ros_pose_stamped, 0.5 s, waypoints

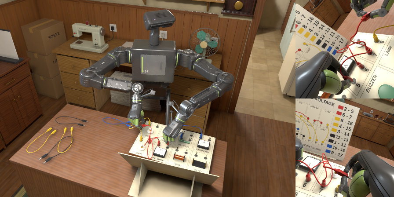R 491 -35 911, 26 31 -91, 93 -32 16, 1, tips 17 34 106, 18 56 108, 7 45 62, -10 43 56, -22 42 51. L 534 116 863, 1 -3 -100, -70 71 -3, 0, tips 14 -36 125, 16 -57 126, 7 -45 63, -10 -43 55, -22 -42 51. Base. Camera 1494 65 1827, -81 -6 -58, -8 100 1
right_pose: {position: {x: 0.4913, y: -0.0352, z: 0.9107}, orientation: {x: -0.788, y: -0.580, z: -0.202, w: 0.046}}
right_gripper: {position: 0.0014}
right_thumb: {thumb_x: 0.0174, thumb_y: 0.0344, thumb_z: 0.1059}
right_index: {index_x: 0.0185, index_y: 0.0565, index_z: 0.1078}
right_middle: {middle_x: 0.0066, middle_y: 0.0452, middle_z: 0.0622}
right_ring: {ring_x: -0.0103, ring_y: 0.0427, ring_z: 0.0561}
right_little: {little_x: -0.0220, little_y: 0.0417, little_z: 0.0506}
left_pose: {position: {x: 0.5342, y: 0.1155, z: 0.8630}, orientation: {x: 0.380, y: -0.925, z: 0.017, w: 0.004}}
left_gripper: {position: 0.0000}
left_thumb: {thumb_x: 0.0145, thumb_y: -0.0357, thumb_z: 0.1247}
left_index: {index_x: 0.0159, index_y: -0.0565, index_z: 0.1261}
left_middle: {middle_x: 0.0066, middle_y: -0.0447, middle_z: 0.0629}
left_ring: {ring_x: -0.0101, ring_y: -0.0434, ring_z: 0.0555}
left_little: {little_x: -0.0221, little_y: -0.0420, little_z: 0.0510}
base: {forward: 0.0000, left: 0.0000, turn_left: 0.000}

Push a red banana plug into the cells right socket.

right_pose: {position: {x: 0.4912, y: -0.0351, z: 0.9108}, orientation: {x: -0.788, y: -0.580, z: -0.202, w: 0.046}}
right_gripper: {position: 0.0000}
right_thumb: {thumb_x: 0.0192, thumb_y: 0.0456, thumb_z: 0.1008}
right_index: {index_x: 0.0215, index_y: 0.0446, index_z: 0.1000}
right_middle: {middle_x: 0.0066, middle_y: 0.0453, middle_z: 0.0621}
right_ring: {ring_x: -0.0106, ring_y: 0.0422, ring_z: 0.0560}
right_little: {little_x: -0.0216, little_y: 0.0417, little_z: 0.0505}
left_pose: {position: {x: 0.5377, y: 0.1156, z: 0.8538}, orientation: {x: 0.380, y: -0.925, z: 0.017, w: 0.003}}
left_gripper: {position: 0.0001}
left_thumb: {thumb_x: 0.0180, thumb_y: -0.0610, thumb_z: 0.1147}
left_index: {index_x: 0.0207, index_y: -0.0314, index_z: 0.1150}
left_middle: {middle_x: 0.0066, middle_y: -0.0446, middle_z: 0.0627}
left_ring: {ring_x: -0.0102, ring_y: -0.0436, ring_z: 0.0552}
left_little: {little_x: -0.0213, little_y: -0.0412, little_z: 0.0508}
